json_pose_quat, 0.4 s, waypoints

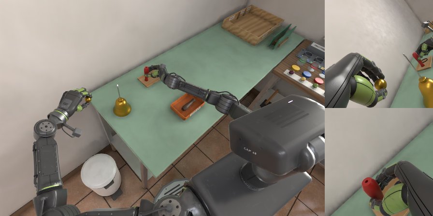R 772 -91 75, 62 63 -47, 71 -70 0, 23, tips 15 27 125, 24 65 126, 7 63 126, -10 40 66, -21 39 60. L 614 288 211, 45 -51 -74, -50 54 -68, 18, tips 14 -30 124, 21 -63 126, 4 -63 126, -13 -57 122, -28 -59 109. Base. Camera 56 287 855, 47 -34 -82, -51 -86 7
{"right": {"position": [0.772, -0.091, 0.075], "rotation": [0.198, -0.791, -0.333, -0.474], "gripper": 0.023, "thumb": [0.015, 0.027, 0.125], "index": [0.024, 0.065, 0.126], "middle": [0.007, 0.063, 0.126], "ring": [-0.010, 0.040, 0.066], "little": [-0.021, 0.039, 0.060]}, "left": {"position": [0.614, 0.288, 0.211], "rotation": [0.128, -0.336, 0.869, -0.340], "gripper": 0.018, "thumb": [0.014, -0.030, 0.124], "index": [0.021, -0.063, 0.126], "middle": [0.004, -0.063, 0.126], "ring": [-0.013, -0.057, 0.122], "little": [-0.028, -0.059, 0.109]}, "base": [0.000, 0.000, 0.000]}

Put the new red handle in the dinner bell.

{"right": {"position": [0.772, -0.091, 0.086], "gripper": 0.006, "thumb": [0.016, 0.042, 0.120], "index": [0.023, 0.058, 0.124], "middle": [0.006, 0.058, 0.123], "ring": [-0.010, 0.040, 0.061], "little": [-0.020, 0.039, 0.055]}, "left": {"gripper": 0.002, "thumb": [0.015, -0.038, 0.122], "index": [0.021, -0.059, 0.125], "middle": [0.004, -0.059, 0.124], "little": [-0.027, -0.060, 0.109]}}
